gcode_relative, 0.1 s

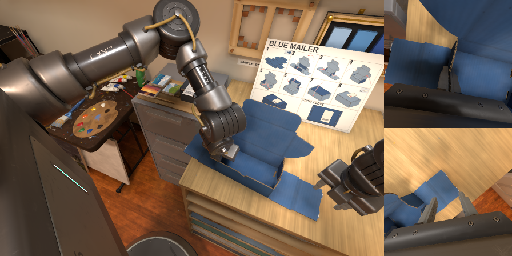R 593 -217 83, 16 5 -99, -14 -99 -7, 52. L 514 89 12, 39 12 -91, 32 -95 1, 2. Base. Camera 205 -134 584, 39 52 -76, 77 -63 -3

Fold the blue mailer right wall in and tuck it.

T1 G91 G1 X8.7 Y-14.1 Z-7.4 A-0.6 B-1.7 C6.2 S50.0
T2 G91 G1 X-0.1 Y0.7 Z0.0 A-1.2 B-0.3 C0.0 S0.1
